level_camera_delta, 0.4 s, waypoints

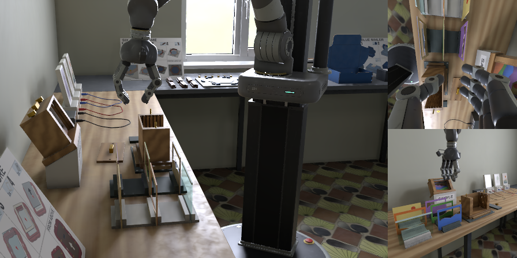R -176 322 1402, -10 100 -1, -98 -10 -19, 37, tips 0 -31 176, 30 30 178, 0 29 178, -30 30 178. Base. Camera 596, 0 29 96, 100 -2 0

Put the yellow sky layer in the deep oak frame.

R494520355499500500501t500500500i500500500m500500500r500500500 B500500500
